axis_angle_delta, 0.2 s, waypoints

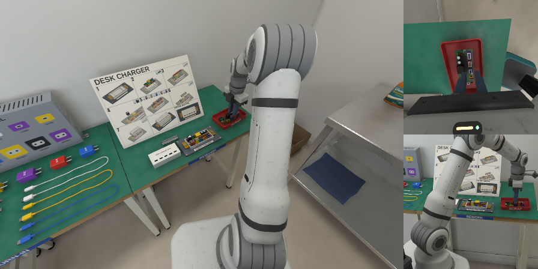R 603 -112 859, 1 0 -100, -90 -44 -1, 19. Camera 2 137 1390, 66 -11 -74, -16 -99 0

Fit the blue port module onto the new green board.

position: 0.1 -0.1 -0.4; rotation: -0.77 -0.61 -0.16 0.3
